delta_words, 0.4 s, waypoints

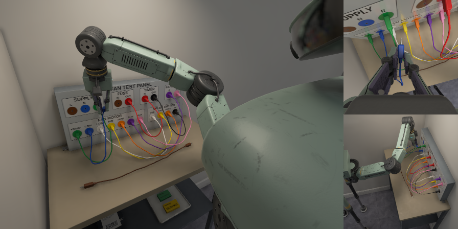R -239 298 609, -7 96 28, 97 0 26, 12. Base. Camera 529, 3 46 89, 100 -7 0

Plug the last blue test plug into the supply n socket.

R left 68 down 12 away 12 ccw 18 tipleft 1 close 12 B500500500
